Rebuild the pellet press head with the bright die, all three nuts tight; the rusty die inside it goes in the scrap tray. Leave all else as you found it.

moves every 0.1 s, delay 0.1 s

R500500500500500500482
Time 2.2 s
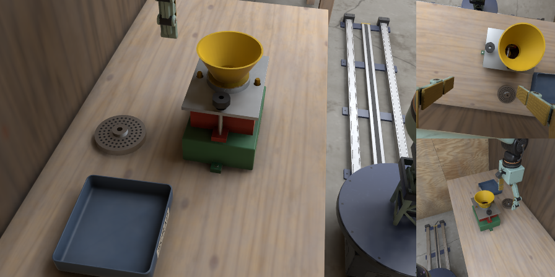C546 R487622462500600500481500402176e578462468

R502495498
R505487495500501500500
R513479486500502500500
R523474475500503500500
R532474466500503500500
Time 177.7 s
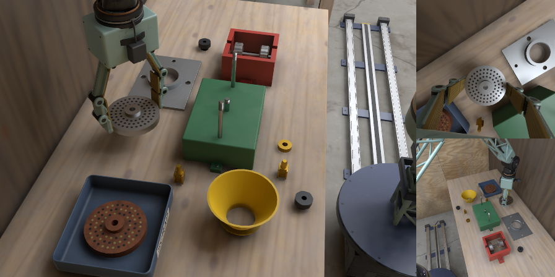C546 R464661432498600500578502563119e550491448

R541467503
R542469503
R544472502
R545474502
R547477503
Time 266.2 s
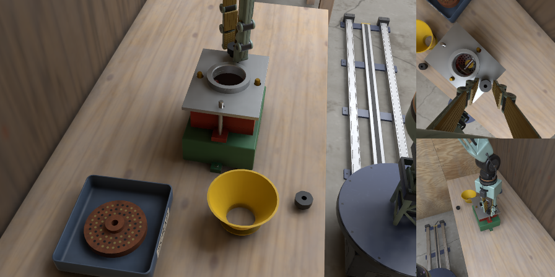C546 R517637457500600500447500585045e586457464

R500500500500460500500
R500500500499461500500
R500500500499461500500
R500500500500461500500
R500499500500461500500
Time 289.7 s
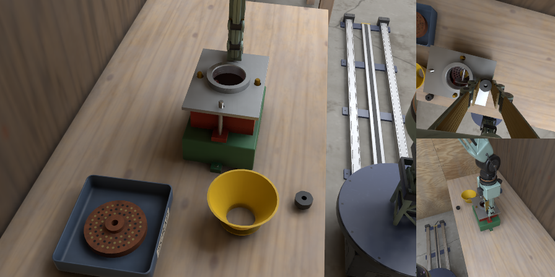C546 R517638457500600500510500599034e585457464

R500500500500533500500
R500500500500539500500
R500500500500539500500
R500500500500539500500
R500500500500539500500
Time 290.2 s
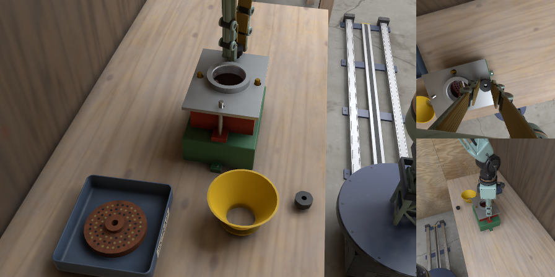C546 R517638457500600500567500574034e585457464

R500500500500539500500
R500500500500539500500
R500500500500539500500
R500500500500539500500
R500500500500539500500
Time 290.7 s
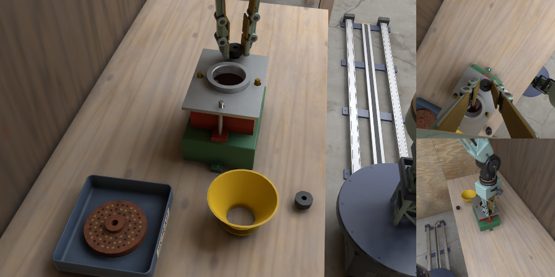C546 R517638457500600500600500508034e585457464

R500500500500540500500
R500500500500539500500
R500500500500539500500
R500500500500540500500
R500500500500540500500
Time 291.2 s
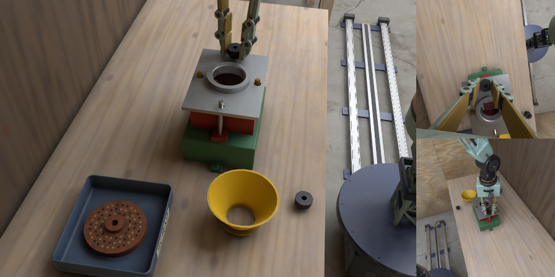C546 R517638457500600500578500437034e586457464

R500499500500539500500
R499499500500539500500
R499499500500539500500
R499499500500539500500
R499499500500540500500
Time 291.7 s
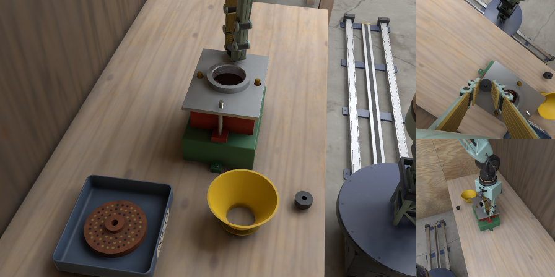C546 R517638457500600500514500401034e586457464

R499499500500540500500
R499499500500539500500
R499499500500539500500
R499499500500539500500
R499499500500539500500
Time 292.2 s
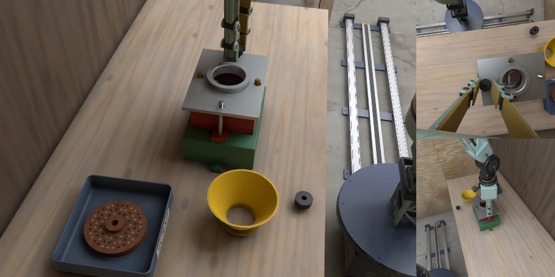C546 R517638457500600500442500418034e586457464

R499499500500540500500
R500499500500539500500
R500499500500539500500
R500499500500539500500
R500499500500539500500
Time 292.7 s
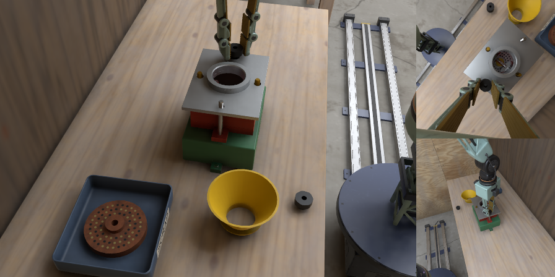C546 R517638457500600500402500480034e586457464

R500499500500539500500
R500499500500540500500
R500499500500539500500
R500499500500539500500
R500499500499539500500
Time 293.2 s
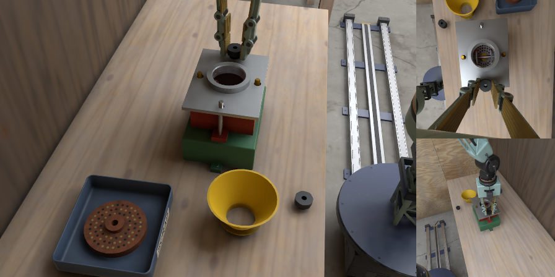C546 R517638457500600500415500552034e585457464

R500499500499540500500
R500499500500540500500
R500499500500535500500
R500499500500521500500
hold
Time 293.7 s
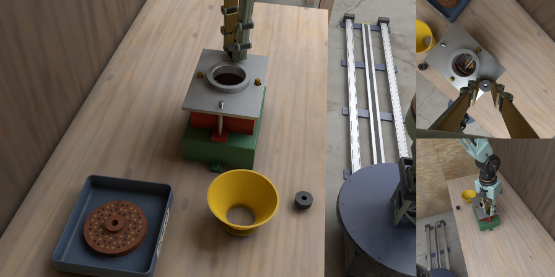C546 R517638457500600500468500595034e585457464

hold
R500499500500500500513
hold
hold
hold
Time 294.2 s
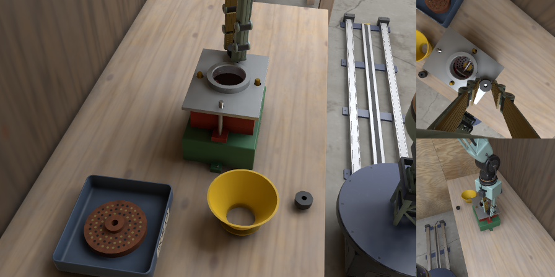C546 R517638457500600500471500596047e586457464

R500500500
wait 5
R500501500
hold
hold
hold
R500490500
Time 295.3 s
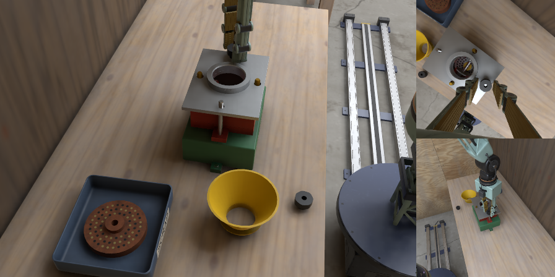C546 R517638457500600500471500596047e585457464

R500480499500499500500
R504475494500495500500
R506477486500489500505
R510484477500478499500
R513491471500469499500
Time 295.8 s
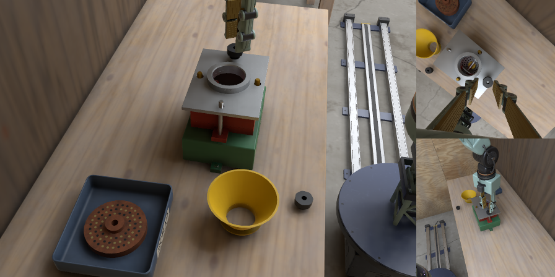C546 R519627452499600500458500591052e595451461

R514498468500464499500
R515500468499463500500
R513503469499464500500
R514504469499464499500
R514505468499463499500
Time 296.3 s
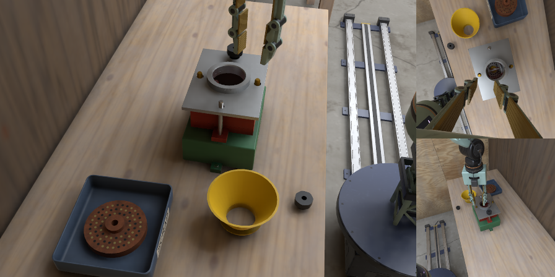C546 R527627435499600501410499544052e599450452

R513506469499464499500
R513508469499464499500
R514509469499464499500
R514510470498464499500
R513511471498464499500
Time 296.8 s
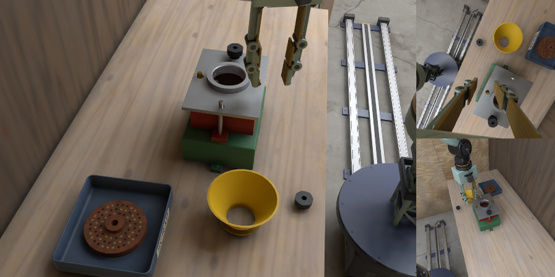C546 R535631418499600501403500476052e600451442

R513513471499464499500
R513513470499464499500
R512514471498464500500
R512516472498463500500
R512517473499464499500
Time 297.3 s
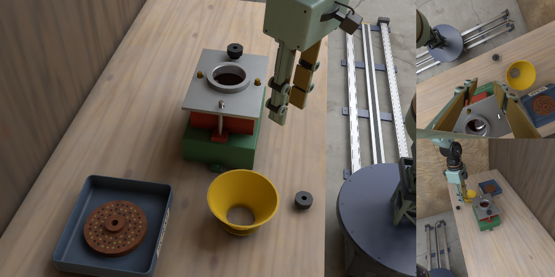C546 R542638402500600501441500419052e599455431

R511519474499464499500
R511521475499464499500
R511523476499464500500
R510524478498464500500
R509527481498464500500
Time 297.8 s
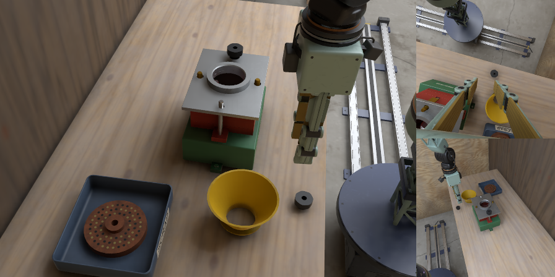C546 R548649388500600501507501400052e595462418

R507530485499464500500
R506531488499466500500
R504528492499477499500
R502522497499488500500
R500512499
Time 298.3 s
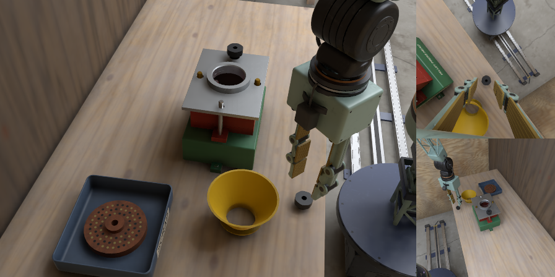C546 R551665382500600501560501420052e587472408

hold
hold
hold
R500507500
R499514500
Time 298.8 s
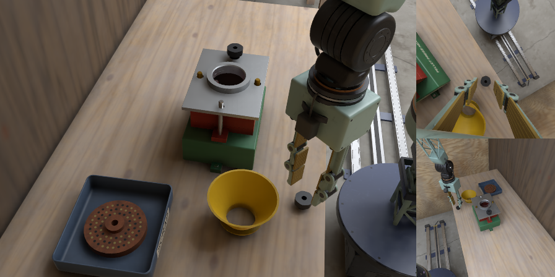C546 R551667382500600500561500421052e586473407

R499520500
R500521500
R500518500
R500511500
R500504500
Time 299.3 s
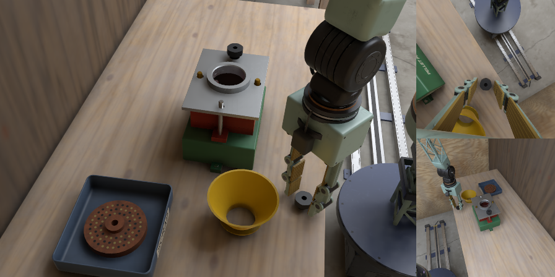C546 R551677382500600500561500421052e580480403

hold
hold
R501500500500500500467
hold
R500500500
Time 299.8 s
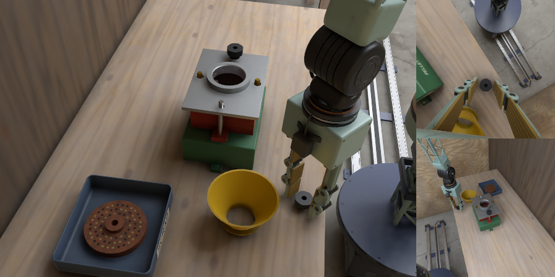C546 R551678382500600500561500421045e580481403

hold
hold
hold
hold
hold
R500489500500497500500
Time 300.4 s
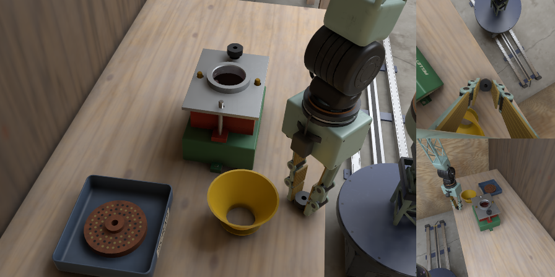C546 R551678382500600500561500421034e580481403

R499477501500493500500
R498467502500481500500
R496463503500469499500
R494462505501464499500
R491463507501463499500
